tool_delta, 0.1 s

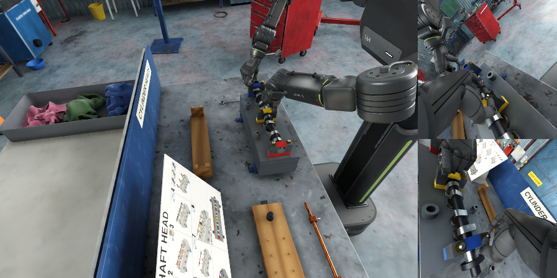R 134 593 867, 2 100 1, -73 2 -68, 2, tips 14 29 89, 15 51 92, 6 37 53, -8 34 48, -18 33 44. L 199 594 695, 0 100 -2, -4 -2 -100, 3, tips 17 -27 90, 15 -49 91, 5 -37 54, -8 -35 48, -18 -34 43. Base. Camera 773, -6 73 68, 100 9 0

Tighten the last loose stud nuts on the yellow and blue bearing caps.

R498500499498500567498t500502499i501493497m500500500r500501500l500501499 L501498499502500567497t499497499i501505498m500500500r500500500l500500500 B500500500
